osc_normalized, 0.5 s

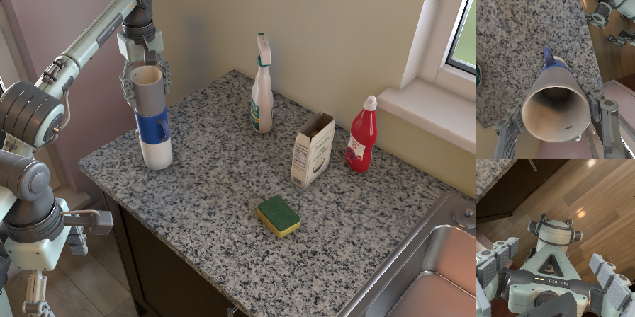R 332 28 1142, 0 0 -100, 0 -100 0, 116. L 337 566 1105, -1 1 -100, -77 -64 0, 74. Camera 615 -332 1781, -5 72 -70, 100 7 0

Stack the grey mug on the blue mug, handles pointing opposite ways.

[0.000, 0.000, 0.000, 0.000, 0.000, 0.000, -1.00, -0.002, 0.000, -0.028, 0.000, 0.000, 0.000, -0.75]
